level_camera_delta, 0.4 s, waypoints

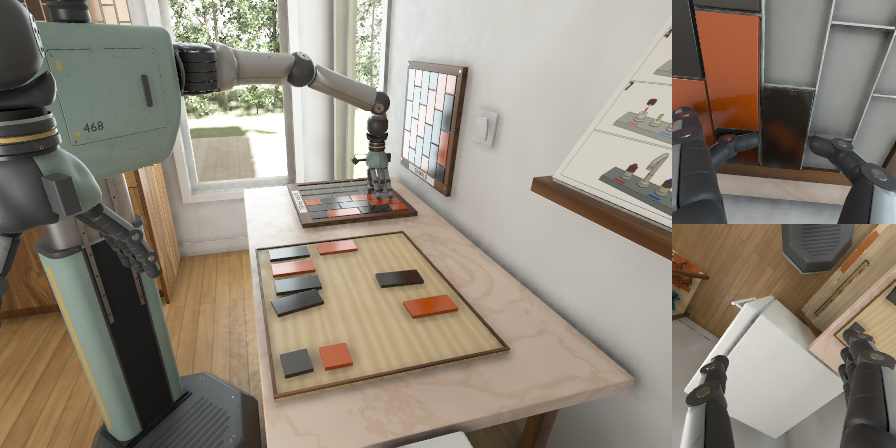R -267 230 316, 0 100 0, 51 0 86, 126, tips 0 -75 145, 23 74 147, 0 74 147, -23 74 147. L 144 496 1312, 1 100 -3, -25 4 97, 51, tips 0 36 130, 23 -97 134, 0 -33 131, -23 -94 136. Base. Camera 520, 0 44 90, 100 0 0

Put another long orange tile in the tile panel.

R500500500500500500500 L489468469500500500496t500498500i500496496m500502499r500495496 B500500500
